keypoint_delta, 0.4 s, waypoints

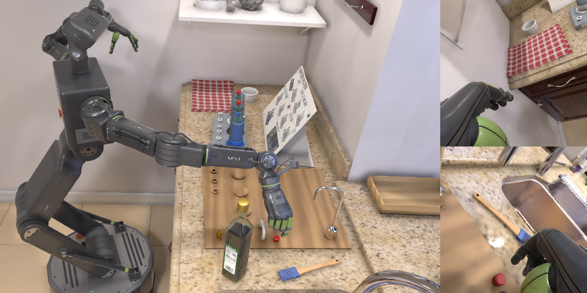R 252 958 948, 0 100 0, 44 0 -90, 26, tips 15 18 124, 15 75 126, 6 43 74, -10 40 66, -21 39 59. L -403 771 1865, 0 100 0, -92 0 -40, 96, tips 15 12 123, 21 -106 124, 4 -106 125, -13 -107 122, -28 -104 102. Base. Camera 1022, 4 57 82, 100 -7 0

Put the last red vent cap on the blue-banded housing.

R500510493504499497498499505t499500500m500500499r500500500l501501500 L500500501499500499499500499 B500500500
